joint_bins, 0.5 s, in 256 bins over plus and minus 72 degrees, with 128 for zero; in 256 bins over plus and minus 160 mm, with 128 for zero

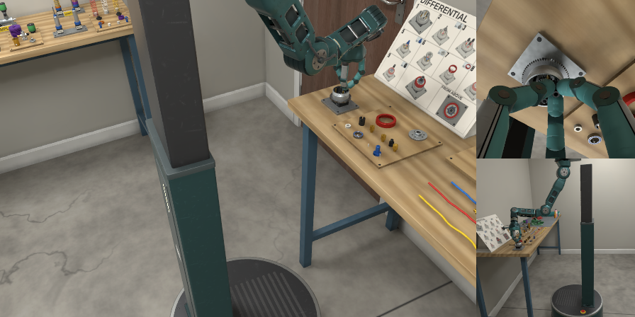R joints -20 24 74 40 -93 100, 470 221 68, 0 0 -100, 25 -97 0, 4, tips 0 -10 152, 9 5 152, -10 6 152. Torso joints 825. Base. Camera -255 -895 830, 23 75 -63, 94 -35 -6

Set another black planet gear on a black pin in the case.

128 128 128 128 128 128 12 128 122 130 135 132 132 121 132 131 128 128 128 128
